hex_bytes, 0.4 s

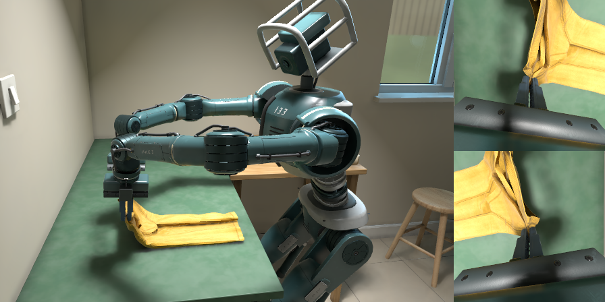R -296 511 1065, -3 98 -18, -98 -6 -17, 4. L -259 509 914, -10 99 13, 98 7 20, 5. Base. Camera 616, 1 33 95, 100 -3 0

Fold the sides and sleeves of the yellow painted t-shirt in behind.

8595BA64683E7FD810F6A832A4C63A7B37EA804F53800800800
